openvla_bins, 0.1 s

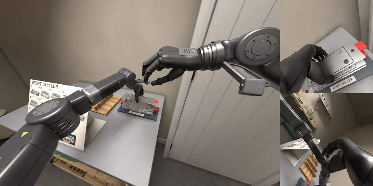R 34 -41 294, -54 43 72, -83 -43 -36, 14, tips 15 32 124, 24 61 126, 6 61 125, -10 40 66, -21 39 60. L -3 34 641, 7 86 51, -34 50 -80, 65, tips 15 -8 124, 21 -88 126, 4 -88 125, -13 -88 122, -27 -85 109. Base. Head 1 18. Camera 478, 0 -85 -52

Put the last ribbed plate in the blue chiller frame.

128 128 128 128 128 128 37 128 128 128 128 128 128 128 128 128 128 128 128 128 128 128 128 130 129 128 128 128 133 128 128 128 128 128 128 128 128 128 128 128 128 128 128 128 128 128 128 128 128
